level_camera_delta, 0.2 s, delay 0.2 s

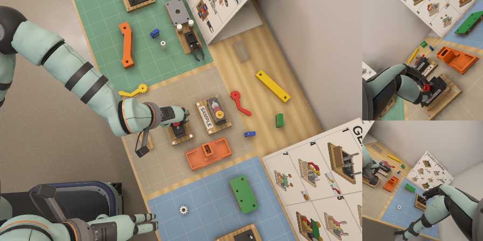R -119 580 -63, 0 100 0, 100 0 7, 81, tips 13 -10 103, 18 89 104, 3 89 105. L -36 799 174, 3 100 1, -93 3 -37, 15, tips 13 -25 104, 20 -54 105, 6 -53 105. Base. Camera 1680, -3 98 22, 100 3 0

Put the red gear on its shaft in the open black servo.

R500500500 L500500500500500500501t500501500i500499500m500499500
